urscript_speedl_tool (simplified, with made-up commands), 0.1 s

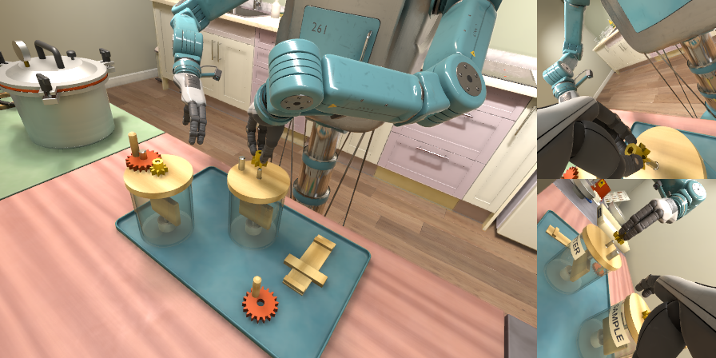R -151 343 599, -13 95 -29, 37 -22 -90, 96, tips 15 -35 107, 22 129 108, 4 130 109. L 18 297 477, -3 100 7, 35 8 -93, 12, tips 15 -34 124, 21 -62 126, 4 -60 125. Base. Camera 532, 6 60 80, 99 -11 0

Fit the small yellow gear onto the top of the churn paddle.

right: speedl(in_tool([0.000, 0.000, 0.000, 0.00, 0.00, 0.00]), a=5)
right: rq_move(0)
right: set_thumb([0.000, 0.000, 0.000])
right: set_index([0.000, 0.000, 0.000])
right: set_middle([0.000, 0.000, 0.000])
left: speedl(in_tool([-0.002, 0.013, 0.018, 0.04, 0.08, 0.13]), a=5)
left: rq_move(255)
left: set_thumb([0.000, 0.000, 0.000])
left: set_index([0.000, 0.000, 0.000])
left: set_middle([0.000, 0.000, 0.000])
set_base([0.000, 0.000, 0.00])
